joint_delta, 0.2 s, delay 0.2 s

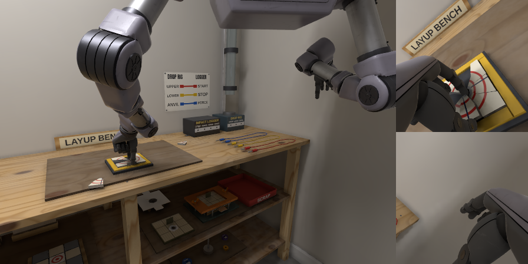R joints -24 12 139 -31 -81 52, 329 -402 293, 20 -20 -96, 64 -71 28, 96, tips 15 -12 123, 26 105 124, 5 106 125, -16 106 122, -40 102 103. L joints -42 23 103 -21 -36 67, 227 432 42, 2 1 -100, -85 -53 -2, 24, tips 15 -20 124, 23 -72 125, 5 -45 63, -12 -43 56, -28 -39 51. Torso joints 751. Base. Camera -583 233 338, 97 -8 -23, -9 -100 0

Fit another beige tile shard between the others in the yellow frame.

L501500500501500499501t500501500i500499500r500500500l500500500 B500500500
